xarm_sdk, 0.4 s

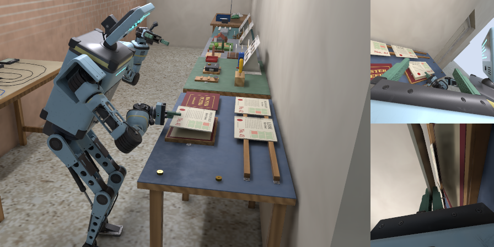R 473 0 75, 99 10 -6, -6 -1 -100, 5. L 289 375 394, 68 -73 -7, -66 -65 38, 110. Base. Camera 732 -1765 778, -12 92 -39, 99 14 4
right.set_servo_cartesian([473.0, -0.4, 75.3, -93.4, -0.1, -84.3])
right.set_gripper_position(37)
left.set_servo_cartesian([288.8, 374.5, 393.9, 100.1, -67.1, 33.6])
left.set_gripper_position(850)
base.move(0.0, 0.0, 0.0)

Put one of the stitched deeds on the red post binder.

right.set_servo_cartesian([473.0, -0.2, 65.8, -94.4, 0.4, -84.2])
right.set_gripper_position(3)
left.set_servo_cartesian([288.7, 374.5, 394.0, 100.1, -67.2, 33.6])
base.move(0.2, -0.2, 0.0)
